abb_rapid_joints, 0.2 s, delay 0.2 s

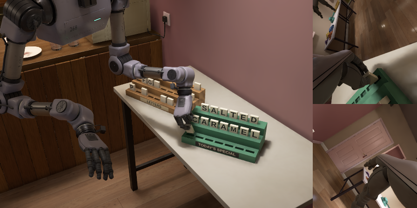R joints -22 16 126 144 50 -150, 422 -327 214, 38 -48 -79, 86 -13 49, 96, tips 15 -12 123, 26 105 124, 5 106 125, -16 106 122, -40 102 103. L joints -4 -3 104 21 -82 -93, 410 207 92, 30 23 -93, -9 97 21, 8, tips 15 -35 124, 21 -58 126, 5 -58 125, -12 -43 55, -28 -40 51. Torso joints 645. Base. Camera 1084 -852 965, -53 67 -52, 80 60 -4
T_ROB_R: MoveAbsJ [-22.1,15.7,125.9,144.5,49.8,-149.8], vmax, fine, tool0;
T_ROB_R: g_MoveTo 96.0;
T_ROB_R: Set_thumb [15.0,-12.1,123.1];
T_ROB_R: Set_index [25.9,105.4,124.4];
T_ROB_R: Set_middle [5.0,106.3,125.3];
T_ROB_R: Set_ring [-16.1,106.2,121.7];
T_ROB_R: Set_little [-39.7,102.0,103.2];
T_ROB_L: MoveAbsJ [-4.5,-3.1,104.2,20.9,-82.1,-92.8], vmax, fine, tool0;
T_ROB_L: g_MoveTo 7.6;
T_ROB_L: Set_thumb [14.6,-35.4,124.4];
T_ROB_L: Set_index [21.4,-58.1,125.6];
T_ROB_L: Set_middle [5.0,-57.9,125.4];
T_ROB_L: Set_ring [-11.8,-43.4,55.4];
T_ROB_L: Set_little [-27.7,-40.1,51.0];
Set_torso [645.5];
Set_base [0.0,0.0,0.0];

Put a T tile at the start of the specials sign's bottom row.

T_ROB_R: MoveAbsJ [-22.0,15.8,125.9,144.6,49.8,-149.8], vmax, fine, tool0;
T_ROB_R: Set_thumb [15.0,-12.0,123.1];
T_ROB_L: MoveAbsJ [-4.4,-3.1,103.7,20.9,-81.6,-92.8], vmax, fine, tool0;
T_ROB_L: g_MoveTo 0.0;
T_ROB_L: Set_thumb [15.5,-45.1,121.9];
T_ROB_L: Set_index [21.4,-53.9,123.9];
T_ROB_L: Set_middle [5.0,-53.3,123.8];
T_ROB_L: Set_ring [-11.6,-43.5,55.4];
T_ROB_L: Set_little [-27.5,-40.2,50.9];
Set_base [0.1,0.2,0.0];
